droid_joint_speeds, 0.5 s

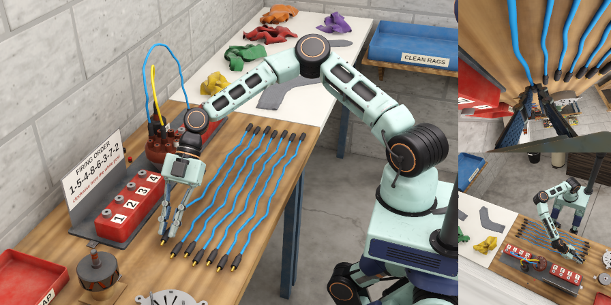R joints -148 -66 -114 91 -19 40 103, 567 276 49, -1 71 -71, -99 -9 -8, 13. Torso joints 312. Base. Camera 52 1094 924, 32 -76 -56, -93 -38 -2

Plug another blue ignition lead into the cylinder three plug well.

[-0.17, 0.26, -0.04, -0.16, -0.25, 0.28, -0.19, 1.00, 0.000, 0.000, 0.000, 0.000]
